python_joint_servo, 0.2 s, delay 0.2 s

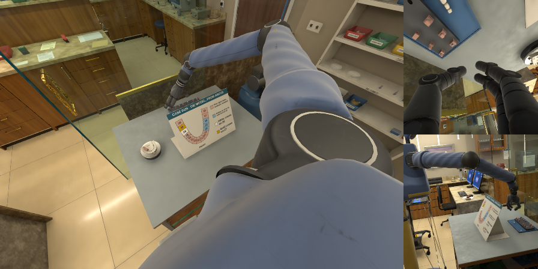R joints 86 62 -112 83 -39 20 -9, 851 -480 997, 26 46 -85, -61 76 22, 17, tips 0 -21 177, 15 19 178, -15 19 178. Torso joints 920. Base. Head -45 52. Camera 110 -63 1728, 43 -43 -79, -71 -71 0
arm.servo_j([1.505, 1.075, -1.951, 1.444, -0.678, 0.349, -0.148])
arm.gripper.move(0.017)
arm.move_thumb(0.000, -0.021, 0.177)
arm.move_index(0.015, 0.019, 0.178)
arm.move_middle(-0.015, 0.019, 0.178)
torso.move(0.920)
base.move(0.000, 0.000, 0.000)
head.move(-0.787, 0.906)

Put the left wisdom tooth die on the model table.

arm.servo_j([1.500, 1.050, -2.034, 1.226, -0.649, 0.672, -0.427])
arm.move_thumb(0.000, -0.020, 0.176)
